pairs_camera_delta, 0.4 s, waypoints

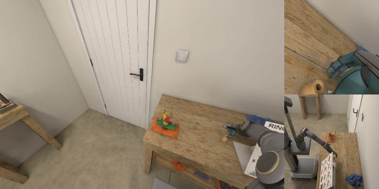R 553 254 601, -1 80 60, 68 -43 59, 41, tips 13 12 104, 20 66 106, 5 65 105. Base. Camera 642, 0 -80 -60

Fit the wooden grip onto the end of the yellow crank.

position x=+1 y=+24 z=+18 rotation rx=+0.0 ry=+0.0 rz=-0.1 grip=-1 thumb thumb_x=+0 thumb_y=+1 thumb_z=+0 index index_x=+0 index_y=-2 index_z=+0 middle middle_x=+0 middle_y=-1 middle_z=+0 | base forward=+0 left=+0 turn_left=+0.0
